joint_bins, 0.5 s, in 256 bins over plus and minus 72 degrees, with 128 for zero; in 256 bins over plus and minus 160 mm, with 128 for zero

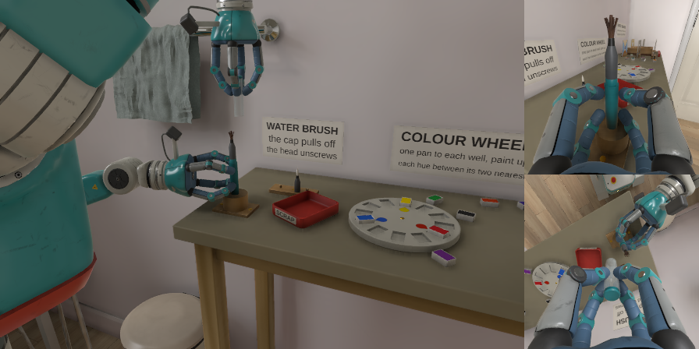R joints 135 51 -119 96 136 -72 23, 449 -163 1106, 0 1 -100, 90 44 0, 11, tips 0 -12 122, 12 0 122, 0 12 122, -12 0 122. L joints 27 7 -44 98 -147 20 -54, 455 -129 933, 50 -87 -1, -61 -36 71, 30, tips 0 21 122, 21 0 123, 0 -22 123, -21 0 123. Torso joints 423. Base. Camera -84 -558 1187, 78 51 -35, 54 -84 -3

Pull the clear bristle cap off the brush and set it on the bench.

128 145 120 148 118 136 162 0 128 126 129 130 128 130 128 130 130 126 128 130 128 128 128 128 128 128 128 68 128 130 129 129 128 128 128 127 128 127 128 128 128 128 128 128
